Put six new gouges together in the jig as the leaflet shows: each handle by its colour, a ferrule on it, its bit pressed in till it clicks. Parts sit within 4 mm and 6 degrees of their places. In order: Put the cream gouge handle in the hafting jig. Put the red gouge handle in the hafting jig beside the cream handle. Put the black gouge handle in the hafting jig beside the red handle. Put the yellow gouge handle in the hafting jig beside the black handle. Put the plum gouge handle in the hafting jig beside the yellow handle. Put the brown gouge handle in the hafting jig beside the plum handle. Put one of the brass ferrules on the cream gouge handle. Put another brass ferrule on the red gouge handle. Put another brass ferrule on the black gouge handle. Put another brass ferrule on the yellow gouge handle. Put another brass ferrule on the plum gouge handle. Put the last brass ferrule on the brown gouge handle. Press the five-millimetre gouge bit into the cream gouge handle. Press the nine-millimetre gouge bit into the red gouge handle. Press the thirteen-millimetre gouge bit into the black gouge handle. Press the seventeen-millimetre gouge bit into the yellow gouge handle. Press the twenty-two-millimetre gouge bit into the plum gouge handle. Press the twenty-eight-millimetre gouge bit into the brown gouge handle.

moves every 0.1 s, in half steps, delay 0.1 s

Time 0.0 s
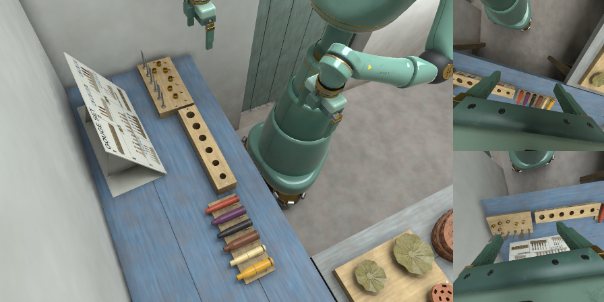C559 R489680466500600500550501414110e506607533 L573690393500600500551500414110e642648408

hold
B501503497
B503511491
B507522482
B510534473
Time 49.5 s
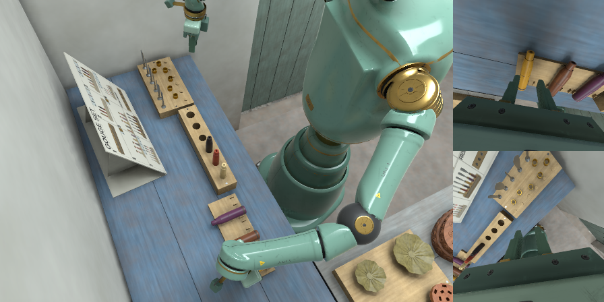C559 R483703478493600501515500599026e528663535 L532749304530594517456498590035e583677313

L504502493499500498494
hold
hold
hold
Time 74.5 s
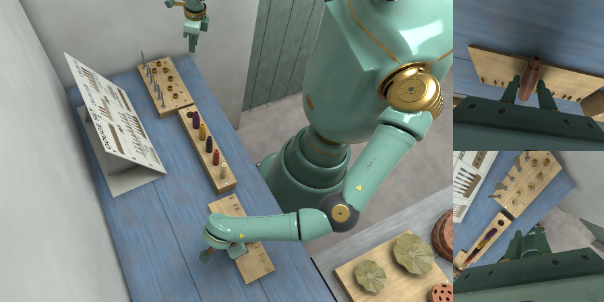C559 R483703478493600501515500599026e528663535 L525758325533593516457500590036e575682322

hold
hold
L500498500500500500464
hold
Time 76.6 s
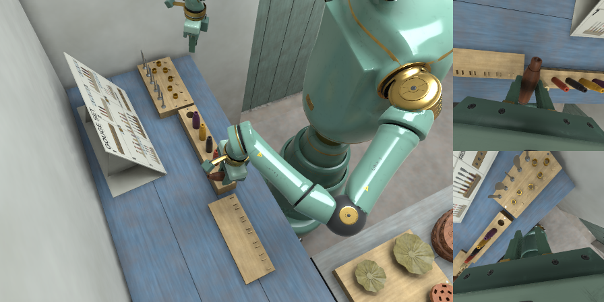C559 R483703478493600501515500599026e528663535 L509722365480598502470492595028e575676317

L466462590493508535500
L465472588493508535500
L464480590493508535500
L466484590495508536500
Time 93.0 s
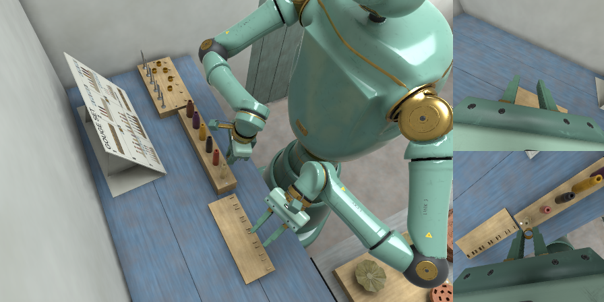C559 R514725381479598498490500599018e500683449 L532715315439560448435500576036e616681292

hold
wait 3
R496504500
R490508497
R486512497
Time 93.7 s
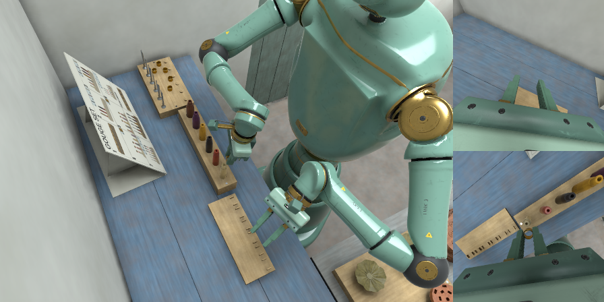C559 R514726381479598498490500599018e501683449 L532715315439560448435500576036e616681292

R484512496
R488512498
R492510498
R494508499
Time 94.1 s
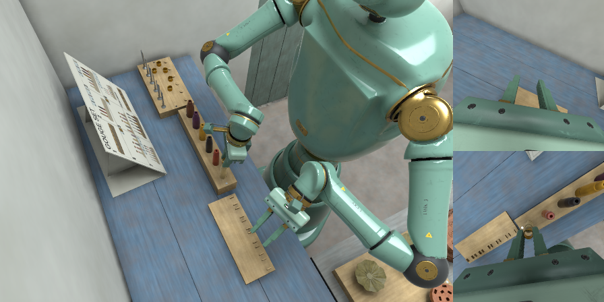C559 R511729380479598497490500599018e502685449 L532715315439560448435500576036e616681292

R498508499
hold
hold
hold
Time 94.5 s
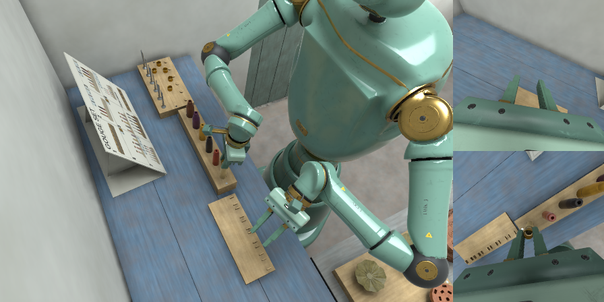C559 R510730379479598497490500599018e502686450 L532715315439560448435500576036e616681292

hold
R500504500
R499508502
R500510500
R500512500
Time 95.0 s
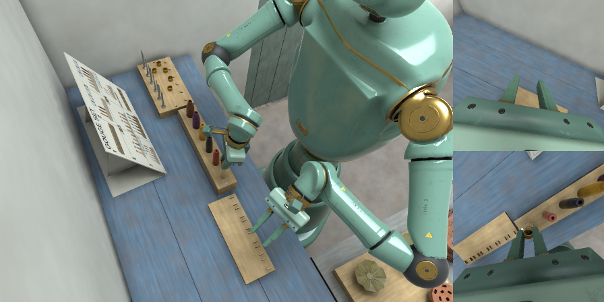C559 R510731380479598497490500599018e503687450 L532715315439560448435500576036e616681292

R500514500
R500514500
R500512500
R502510501
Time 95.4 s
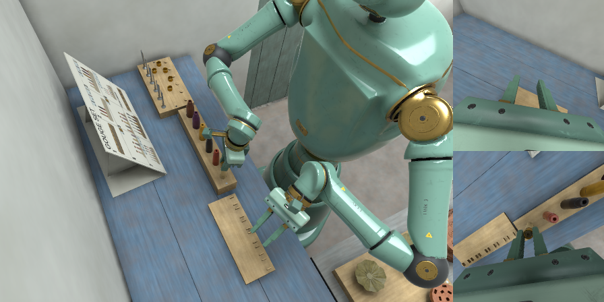C559 R510734379479598497490500599018e504688450 L532715315439560448435500576036e616681292

hold
hold
hold
R500500500500500500515
R500500500500500500508
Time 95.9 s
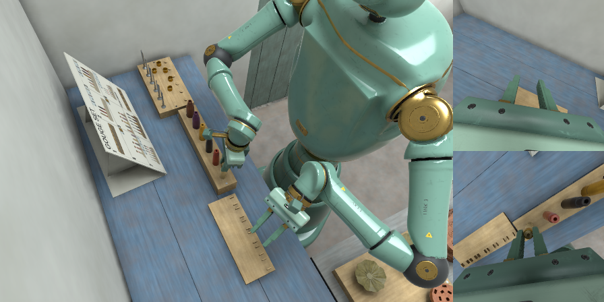C559 R510735380479598497490500599018e504689451 L532715315439560448435500576036e616681292

hold
hold
R500496500
R499484502
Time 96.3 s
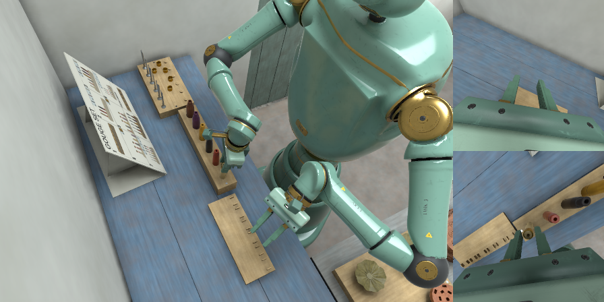C559 R510735380479598497490500599026e504689451 L532715315439560448435500576036e616681292

R495470509
R481462538e478480531
R464464567e474480563
R455480587e479486589
